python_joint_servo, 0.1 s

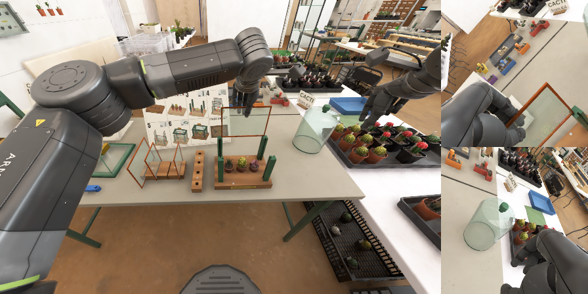R joints 145 72 -119 108 78 -87 60, 460 -420 300, 0 0 -100, 88 -48 0, 16, tips 15 25 124, 15 69 126, 6 43 74, -10 40 66, -22 39 60. L joints 112 2 -88 74 71 -80 63, 556 -101 275, 5 2 -100, -98 19 -4, 0, tips 16 -39 124, 21 -54 125, 4 -51 126, -12 -47 122, -28 -49 109. Torso joints 265. Base. Head -1 40. Camera 109 -4 538, 72 -1 -69, -1 -100 0
right.servo_j([2.536, 1.254, -2.073, 1.880, 1.358, -1.521, 1.045])
right.gripper.move(0.016)
right.move_thumb(0.015, 0.025, 0.124)
right.move_index(0.015, 0.069, 0.126)
right.move_middle(0.006, 0.043, 0.074)
right.move_ring(-0.010, 0.040, 0.066)
right.move_little(-0.022, 0.039, 0.060)
left.servo_j([1.947, 0.034, -1.542, 1.290, 1.237, -1.388, 1.098])
left.gripper.move(0.000)
left.move_thumb(0.016, -0.039, 0.124)
left.move_index(0.021, -0.054, 0.125)
left.move_middle(0.004, -0.051, 0.126)
left.move_ring(-0.012, -0.047, 0.122)
left.move_little(-0.028, -0.049, 0.109)
torso.move(0.265)
base.move(0.000, 0.000, 0.000)
head.move(-0.012, 0.700)

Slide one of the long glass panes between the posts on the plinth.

right.move_index(0.015, 0.068, 0.126)
right.move_little(-0.021, 0.039, 0.060)
left.servo_j([1.944, 0.034, -1.541, 1.289, 1.238, -1.385, 1.089])
left.move_thumb(0.016, -0.048, 0.121)
left.move_index(0.021, -0.048, 0.123)
left.move_middle(0.005, -0.048, 0.124)
left.move_ring(-0.012, -0.046, 0.122)
head.move(-0.013, 0.700)
